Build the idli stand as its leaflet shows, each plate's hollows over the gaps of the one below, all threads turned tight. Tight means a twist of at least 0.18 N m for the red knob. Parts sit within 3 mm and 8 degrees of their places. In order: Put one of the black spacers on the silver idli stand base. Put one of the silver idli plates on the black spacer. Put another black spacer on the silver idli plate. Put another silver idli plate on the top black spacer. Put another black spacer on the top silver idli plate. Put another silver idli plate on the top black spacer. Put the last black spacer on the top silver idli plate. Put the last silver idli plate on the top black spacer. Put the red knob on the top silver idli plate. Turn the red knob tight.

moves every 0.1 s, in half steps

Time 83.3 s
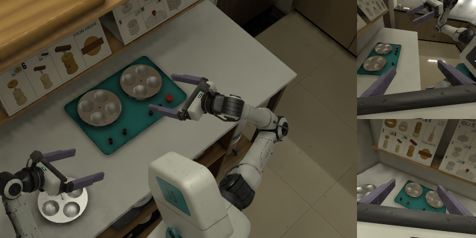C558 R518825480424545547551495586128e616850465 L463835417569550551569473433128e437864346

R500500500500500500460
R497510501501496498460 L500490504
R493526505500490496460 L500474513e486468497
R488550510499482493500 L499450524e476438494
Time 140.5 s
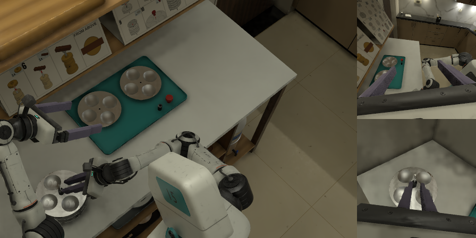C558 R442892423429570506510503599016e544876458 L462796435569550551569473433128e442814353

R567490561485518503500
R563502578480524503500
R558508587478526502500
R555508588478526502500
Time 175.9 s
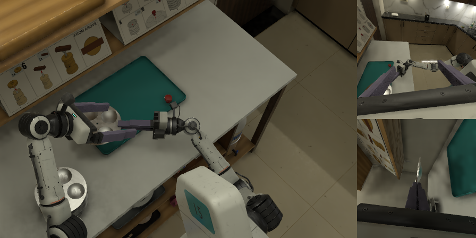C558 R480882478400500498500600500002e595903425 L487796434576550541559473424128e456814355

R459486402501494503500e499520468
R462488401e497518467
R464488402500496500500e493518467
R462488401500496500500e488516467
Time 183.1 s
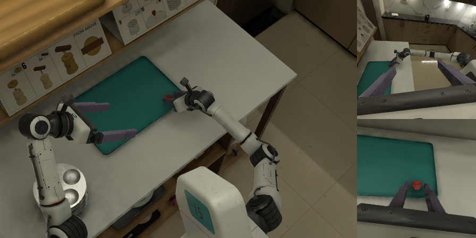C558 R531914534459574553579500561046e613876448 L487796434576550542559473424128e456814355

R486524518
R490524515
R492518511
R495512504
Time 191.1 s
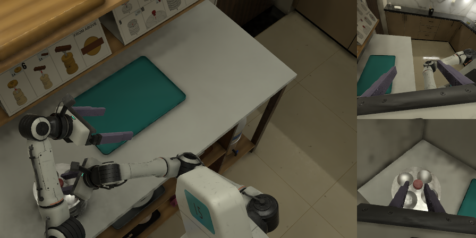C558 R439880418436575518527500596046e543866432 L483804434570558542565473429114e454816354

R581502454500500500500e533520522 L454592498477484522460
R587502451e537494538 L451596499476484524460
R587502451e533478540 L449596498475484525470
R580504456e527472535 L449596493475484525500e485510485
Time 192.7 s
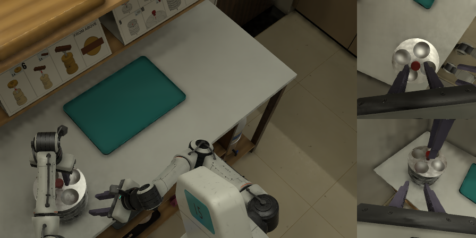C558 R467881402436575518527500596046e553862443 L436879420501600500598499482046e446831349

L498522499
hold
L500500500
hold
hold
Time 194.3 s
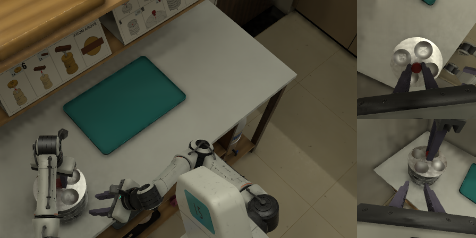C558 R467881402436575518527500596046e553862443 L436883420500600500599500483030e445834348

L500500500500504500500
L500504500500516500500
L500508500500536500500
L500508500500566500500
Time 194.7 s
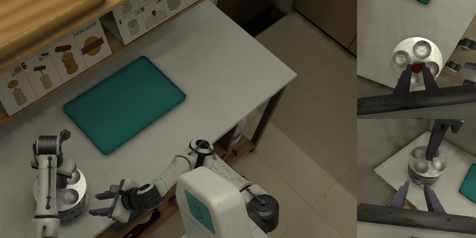C558 R467881401436575518527500596046e553862443 L436883420500600500595500470030e445834348

L500508500500592500500
L500508500500606500500e497494496
L500508500500608500500
L499508502500608500500
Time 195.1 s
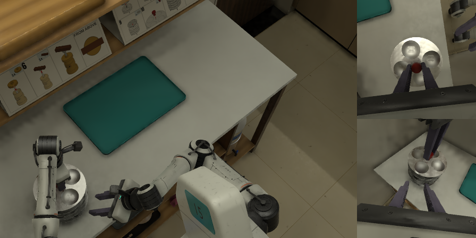C558 R467881401436575518527500596046e553862443 L436883420500600500550500413030e445833348

L499508502500608500500
L499508502500608500500
L499508502500608500500
L499508502500608500500e498496495
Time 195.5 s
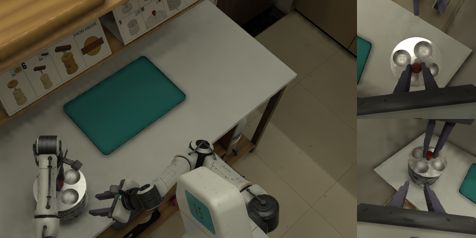C558 R467881401436575518527500596046e553862443 L436883420500600500471500404030e445833348

L499508502500608500500
L499508502500606500500
L499508502500606500500
L499508502500608500500
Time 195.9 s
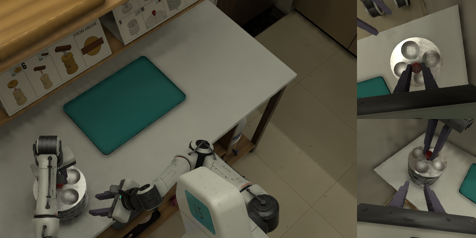C558 R467881401436575518527500596046e553862443 L436883420500600500411500454030e445833348

L499508502500608500500e498498495
L499508502500608500500e498498495
L499508502500608500500e498500495
L499508502500608500500
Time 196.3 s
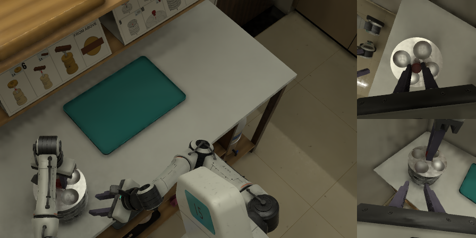C558 R467881401436575518527500596046e553862443 L436883420500600500406500533030e445832347

L499508502500608500500
L501508503500608500500
L501508503500608500500
L501508503500608500500e499498497
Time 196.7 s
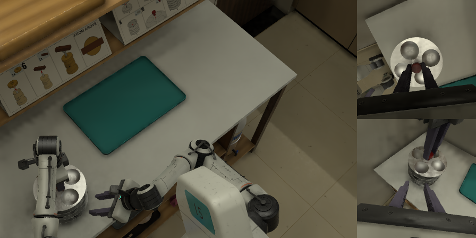C558 R467881401436575518527500596046e553862443 L436883420500600500459500591030e445832347

L500508500500608500500e497496496
L500508500500608500500e498500499
L500508500500608500500e498504499
L502508501500608500500e499502502
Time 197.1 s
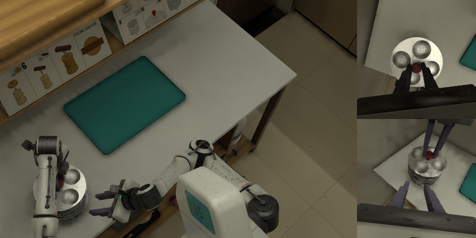C558 R467881402436575518527500596046e553862443 L436883420500600500538500592030e445831347

L500508500500608500500e498502499
L500508500500608500500e498502499
L500508500500600500500e498502499
L500508500500564500500
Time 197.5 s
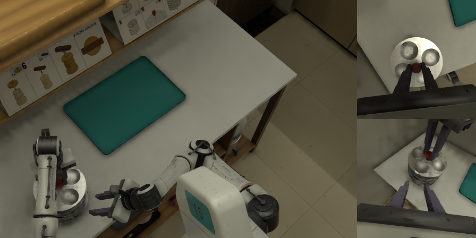C558 R467881401436575518527500596046e553862443 L436883420500600500592500538030e445831347

hold
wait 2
L500508500500500500510
hold
hold
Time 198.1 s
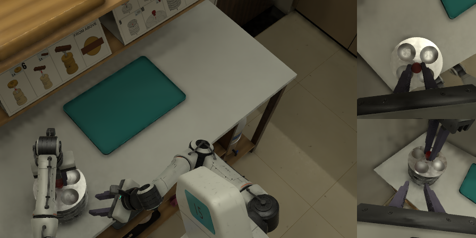C558 R467881401436575518527500596046e553862443 L436883420500600501596500529030e445831347

hold
hold
hold
L500496500500492500500
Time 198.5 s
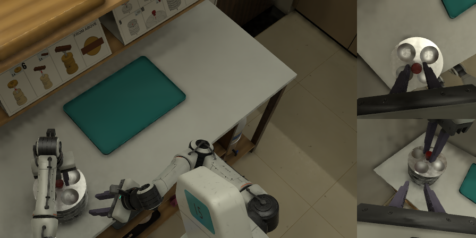C558 R467881402436575518527500596046e553862443 L436884420500600500596500529040e444831347

L500494500500476500500
L500494500500450500500
L500496500500420500500
L500500500500400500500
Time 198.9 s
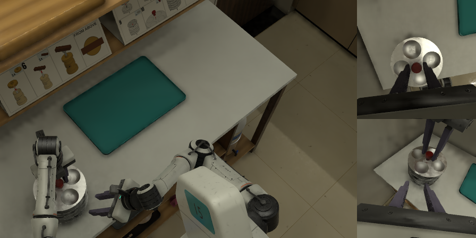C558 R467881402436575518527500596046e553862443 L436883420500600501572500569040e445831347

L500500500500394500500e500496500
L502500501500394500500
L500500500500394500500
L500502500500394500500
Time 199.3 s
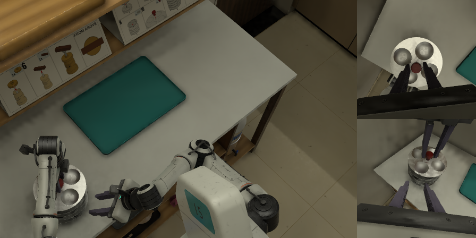C558 R467881402436575518527500596046e553862443 L436883420500600500499500600040e445831347

L500500500500394500500
L500500500500394500500e501496498
L500500500500394500500
L500500500500394500500
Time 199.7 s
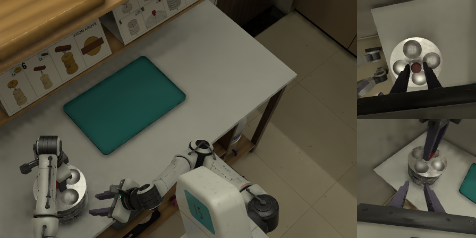C558 R467881402436575518527500596046e553862443 L436883420499600500427499569040e445831347

R500500500 L502500501501394498500
L500500500501392498500
L498500499500392500500e500498500
L500500500500394500500
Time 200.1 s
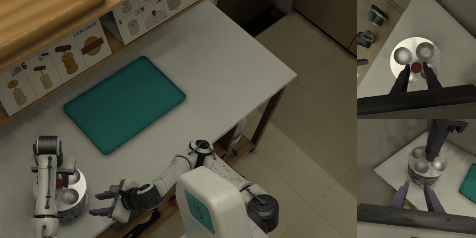C558 R467881402436575518527500596046e553862443 L436883420500600500400500494040e445832347

L500500500500394500500
L500502500500394500500
L500500500500394500500e501498503
L500498500501394498500
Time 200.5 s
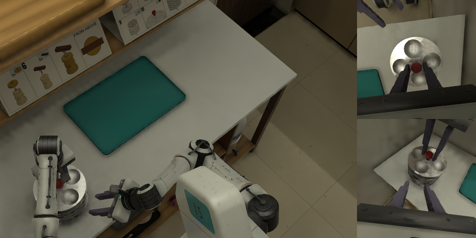C558 R467881402436575518527500596046e553862443 L436883420500600500435500424040e445833347

L500498500501394498500
L500502500500394500500
L500502500500394500500e499498497
L500500500500394500500
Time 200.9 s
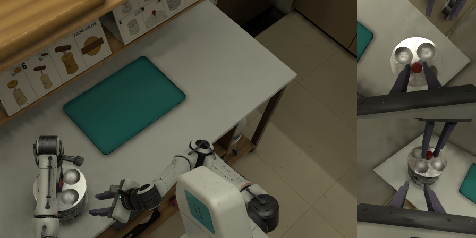C558 R467881402436575518527500596046e553862443 L436883420500600500511500401040e445833347

L500498500500394500500
L502500501500394500500
L500502500500394500500
L500500500500394500500e500502496
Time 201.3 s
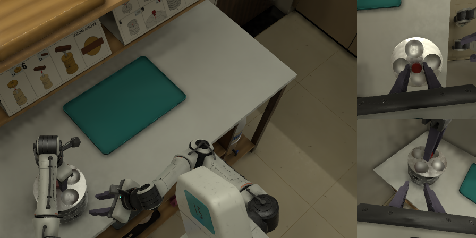C558 R467881402436575518527500596046e553862443 L436883420500600500579500439040e445834348

L500500500500392500500
L498500499500416500500
L500500500500462500500
hold
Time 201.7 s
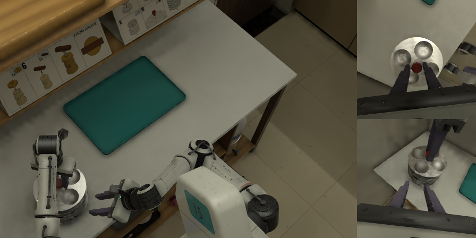C558 R467881402436575518527500596046e553862443 L436883420500600500598500483040e445834348

L500500500502500501500
hold
hold
hold
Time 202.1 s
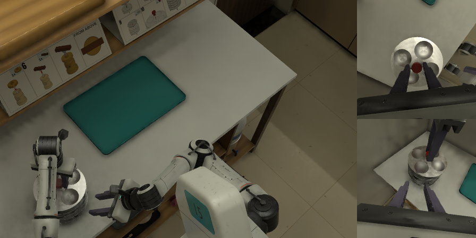C558 R467881402436575518527500596046e553862443 L435883420500600500598501483040e445834348

L502500501498500499460
hold
L500500500500500500500
hold
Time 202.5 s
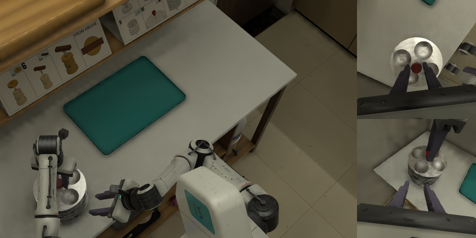C558 R467881402436575518527500596046e553862443 L436883420500600500599500483033e445834348

hold
hold
L500502500500508500500
L500506500500524500500
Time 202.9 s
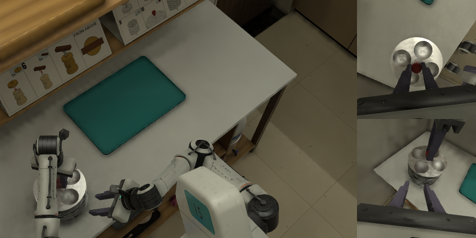C558 R467881402436575518527500596046e553862443 L436883420500600500598500478030e445834348

L500510500500550500500
L500510500500582500500e497498494
L500510500500602500500e497498494
L498510499500606500500e497500494
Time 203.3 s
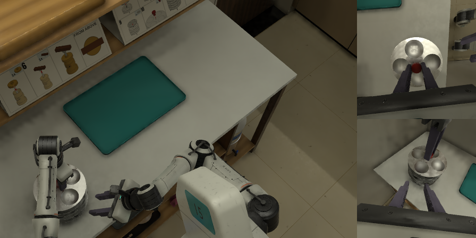C558 R467881401436575518527500596046e553862443 L436883420500600500566500425030e445833348

L498510499500608500500e496500498
L498510499500608500500
L497510501500608500500
L499510502500608500500
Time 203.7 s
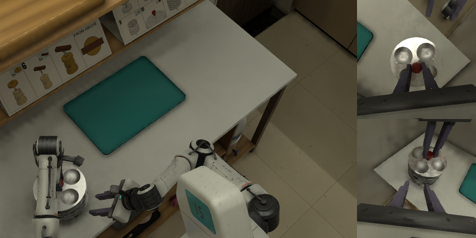C558 R467881401436575518527500596046e553862443 L436883420500600500491500400030e445833347

L499510502500608500500
L499510502500608500500
L499510502500606500500e499496497
L499510502500606500500
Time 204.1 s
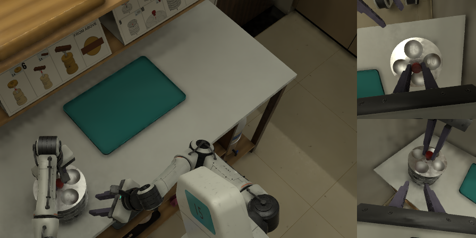C558 R467881401436575518527500596046e553862443 L436883420500600500422500438030e445832347

L499510502500608500500
L499510502500608500500
L499510502500608500500
L499510502500608500500e498498495
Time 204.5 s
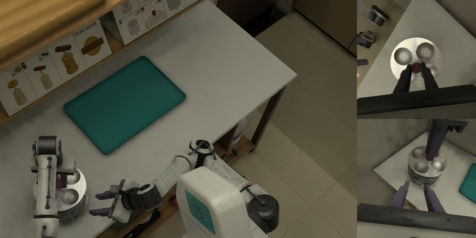C558 R467881401436575518527500596046e553862443 L436883420500600500401500514030e445833347

L501510503500608500500
L501510503500608500500
L501510503500608500500
L501510503500608500500
